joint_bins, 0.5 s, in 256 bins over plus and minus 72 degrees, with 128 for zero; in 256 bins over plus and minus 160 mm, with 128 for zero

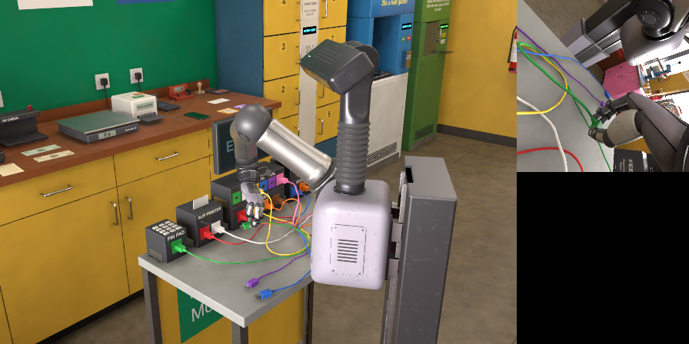R joints 131 -11 -51 114 -128 93 -27, 330 -263 948, 17 16 -97, -60 80 2, 11, tips 12 26 104, 21 47 105, 5 51 105, -8 36 47. Torso joints 742. Base. Camera 21 1026 1617, 20 -91 -36, -98 -22 -1

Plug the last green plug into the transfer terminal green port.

135 136 113 132 137 134 148 0 128 128 128 128 128 128 128 128 128 128 128 128 128 128 128 128
